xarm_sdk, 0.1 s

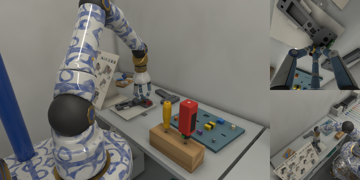R 502 236 858, 3 1 -100, 100 4 3, 6, tips 0 -14 148, 8 6 146, -7 6 147. Base. Camera -70 -424 1303, 57 71 -42, 77 -64 -5
arm.set_servo_cartesian([502.2, 236.3, 858.3, 178.1, -0.4, 92.6])
arm.set_gripper_position(35)
arm.move_thumb(0.0, -14.5, 147.6)
arm.move_index(7.6, 5.6, 146.3)
arm.move_middle(-6.8, 5.7, 146.6)
base.move(0.0, 0.0, 0.0)

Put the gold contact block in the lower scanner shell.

arm.set_servo_cartesian([502.1, 236.3, 855.6, 178.2, -0.3, 92.6])
arm.set_gripper_position(0)
arm.move_thumb(0.0, -8.9, 145.4)
arm.move_index(6.6, 2.8, 145.3)
arm.move_middle(-6.0, 2.0, 145.5)
